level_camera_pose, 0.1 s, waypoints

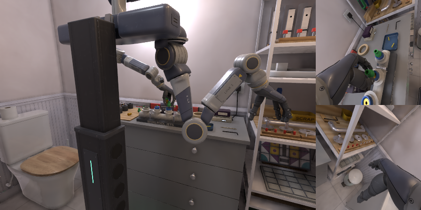R 425 200 603, -1 100 0, 100 1 2, 96, tips 15 -12 123, 21 106 124, 4 106 125, -13 107 122, -28 104 102. L 74 250 1055, 0 100 0, -94 0 -35, 22, tips 15 -26 124, 24 -63 126, 7 -63 125, -10 -43 56, -22 -41 51. Base. Camera 388, 0 24 97, 100 1 0
R606550401499600500600501502096t500500500i500500500m500500500r500500500l500500500 L519562514500600500406500465022t500500500i500500500m500500500r500500500l500500500 B500500500

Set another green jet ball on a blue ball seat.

L518563514500600500406500465008t501489497i498508498m500503499l501500501
